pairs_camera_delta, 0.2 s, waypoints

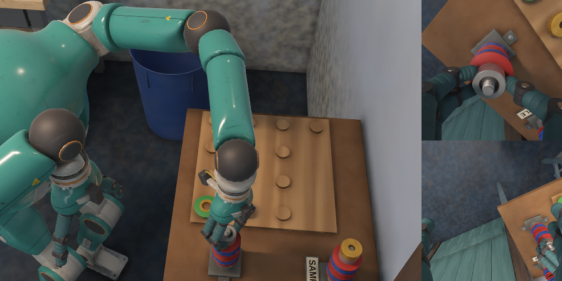R -204 136 888, -1 61 79, 47 -70 54, 126, tips 0 -75 146, 12 74 147, -12 74 147. L 36 184 1060, -3 64 76, 75 -49 44, 27, tips 0 22 144, 12 -23 146, -12 -22 146. Base. Camera 1089, 1 -61 -79

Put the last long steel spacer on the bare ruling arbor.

R: position x=+0 y=+0 z=+0 | L: position x=+0 y=-1 z=-1 rotation rx=-0.1 ry=+0.0 rz=+0.0 grip=-15 thumb thumb_x=+0 thumb_y=-5 thumb_z=-2 index index_x=+0 index_y=+5 index_z=-2 middle middle_x=+0 middle_y=+5 middle_z=-1 | base forward=+0 left=+0 turn_left=+0.0
